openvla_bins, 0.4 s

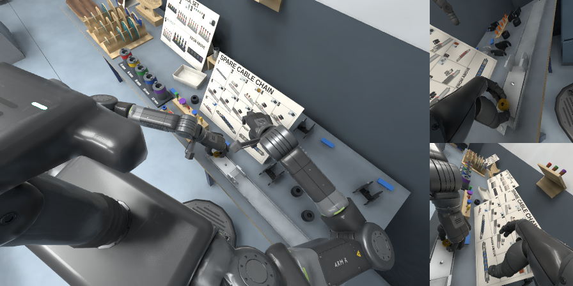R 124 -35 701, 1 31 95, -19 -93 30, 76, tips 15 1 124, 24 92 126, 7 92 125, -10 41 66, -22 39 60. L 8 49 865, 3 46 89, -100 -4 5, 25, tips 15 -25 124, 23 -66 125, 6 -65 125, -10 -43 56, -22 -42 51. Base. Camera 817, -3 -46 -88

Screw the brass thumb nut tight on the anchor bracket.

128 128 128 128 128 128 203 128 128 128 128 128 128 128 128 128 128 128 128 128 128 128 128 128 128 128 128 128 111 128 132 128 128 119 128 128 122 128 128 130 134 128 130 133 128 128 128
